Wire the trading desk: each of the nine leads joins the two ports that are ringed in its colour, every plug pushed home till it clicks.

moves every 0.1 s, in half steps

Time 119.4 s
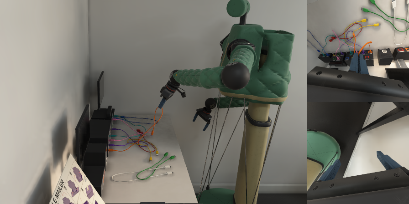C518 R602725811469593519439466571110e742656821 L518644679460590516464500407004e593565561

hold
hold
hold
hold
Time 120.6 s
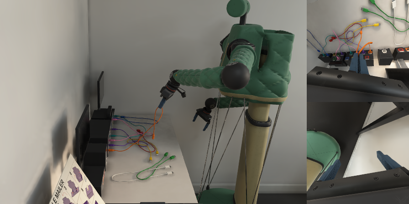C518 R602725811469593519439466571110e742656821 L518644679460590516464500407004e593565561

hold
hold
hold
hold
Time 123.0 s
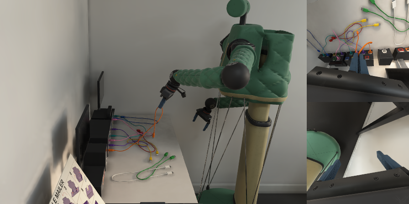C518 R602725811469593519439466571110e742656821 L518644679460590516464500407004e593565561

hold
hold
hold
hold
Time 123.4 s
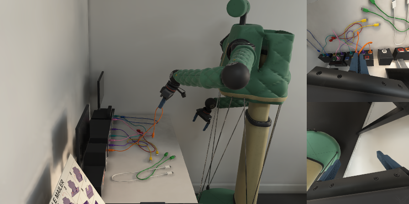C518 R602725811469593519439466571110e742656821 L518644679460590516464500407004e593565561

hold
hold
hold
hold
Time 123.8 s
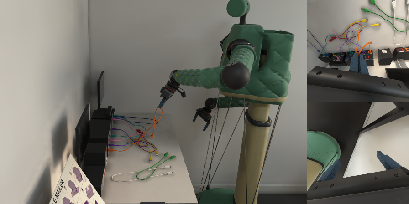C518 R602725811469593519439466571110e742656821 L518644679460590516464500407004e593565561

L482504482500486500500
L461512459500472500500
L449518443500464500500
L444520436498460502500
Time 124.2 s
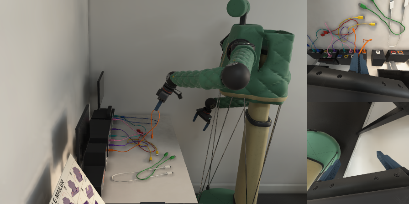C518 R602725811469593519439466571110e742656821 L511647671458590509480501402004e593565561

L444518436498460502500
L444518436500458502500
L444520432500456500500e485496504
L447522437498460500500
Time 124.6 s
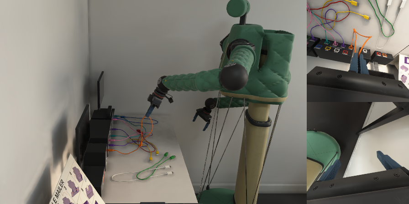C518 R602725811469593519439466571110e742657821 L498653656457590495511500401004e591565561

L447528439498462502500
L458538448500466502500
L469548460500472502500
L481558471500478500500
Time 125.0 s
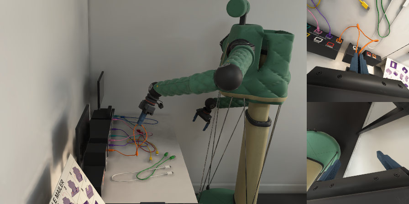C518 R602725811469593519439466571110e742657821 L488661644459590484536500407004e586567563

L494564487500486500500
L504564499500492500500
L518562504e481514510
L529562512
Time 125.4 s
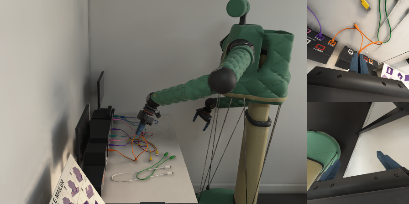C518 R602725811469593519439466571110e742656821 L488676643461590481543500410004e581571566

L540562517
L550562520498498500500
L556556523
L557554525
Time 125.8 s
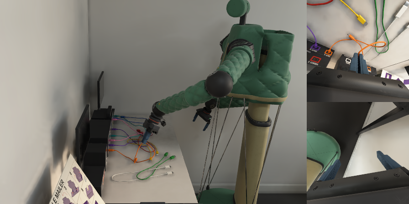C518 R602725811469593519439466571110e742656821 L498690647461590480544499410004e578576567

L558554523e491522507
L560556524e489524509
L559554526e489526509
L559552526e489530511
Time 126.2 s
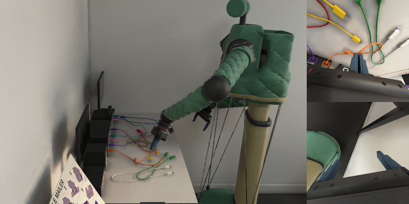C518 R602725811469593519439466571110e742657821 L510703652461590480544499410004e576582569

L552546523e491530511
L542538517e491522509
L525522511
hold
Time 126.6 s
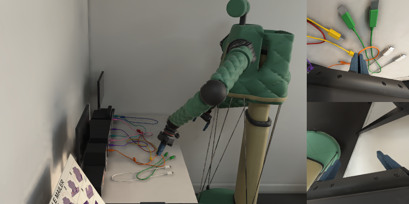C518 R602725811469593519439466571110e742657821 L519711655461590480544499410004e574587571

L502496502
hold
hold
hold
L500496500
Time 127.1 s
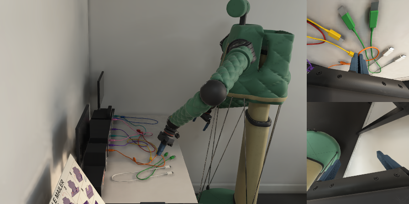C518 R602725811469593519439466571110e742657821 L519711655461590480544499410004e574587571

hold
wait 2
L502496500500500500525
hold
hold
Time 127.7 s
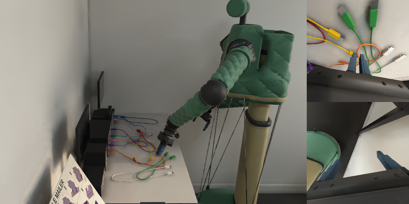C518 R602725811469593519439466571110e742657821 L519711655461590480544499410021e574587571

hold
hold
hold
L498482502
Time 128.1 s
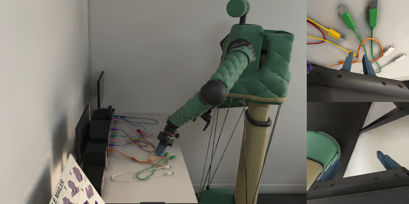C518 R602725811469593519439466571110e742657821 L519711655461590480544499410029e574587571

L490458501502500502500
L486442500
L488442500
L490454501
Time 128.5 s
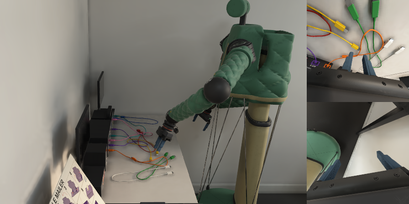C518 R602725811469593519439466571110e742657821 L516701655460590481544501410029e577583569

L494476501
hold
hold
hold
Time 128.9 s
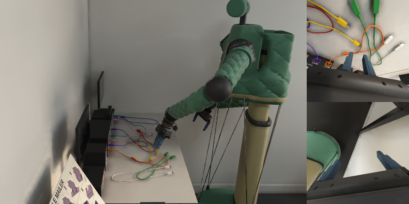C518 R602725811469593519439466571110e742657821 L515699655460590481544500410029e578582568

hold
Le508508497
Le519518494
Le521520495
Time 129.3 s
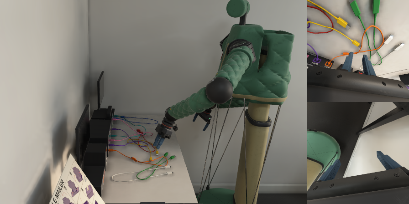C518 R602725811469593519439466571110e742657821 L515699655461590481544500410029e580584568

Le519516494
Le519520496
Le521520495
Le519518496
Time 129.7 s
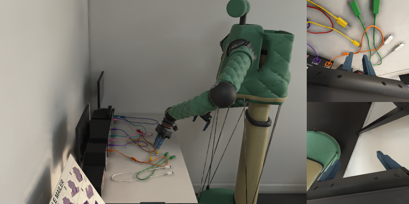C518 R602725811469593519439466571110e742657821 L515699655461590481544500410029e584588567

Le521520497
Le518520498
Le518520498
Le518520498
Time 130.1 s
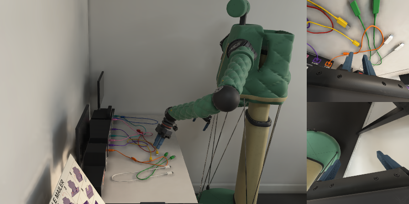C518 R602725811469593519439466571110e742657821 L515699655461590481544500410029e588592566

Le518518498
Le518518498
Le518518498
Le518518498
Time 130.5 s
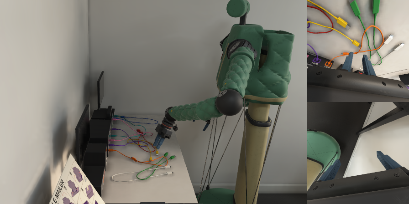C518 R602725811469593519439466571110e742657821 L515699655461590481544500410029e592596566

Le518518498
Le518520500
Le520522501
Le520520501
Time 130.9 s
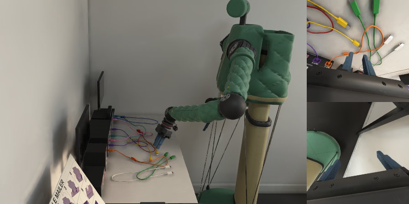C518 R602725811469593519439466571110e742657821 L515699655461590481544500410029e595601566

Le520520501
Le520520501
Le520522503
Le520522503
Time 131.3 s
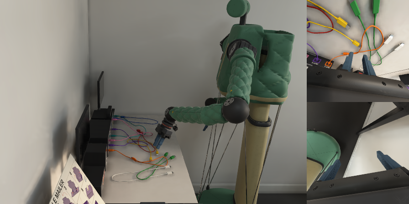C518 R602725811469593519439466571110e742657821 L515699655461590481544500410029e600605566

Le522524503
Le524526503
Le526526503
Le526526505
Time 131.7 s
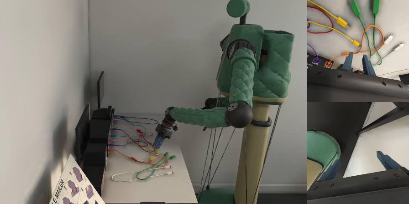C518 R602725811469593519439466571110e742657821 L515699655461590481544500410029e605611567

Le526528505
Le525530507
Le527532507
Le529532510
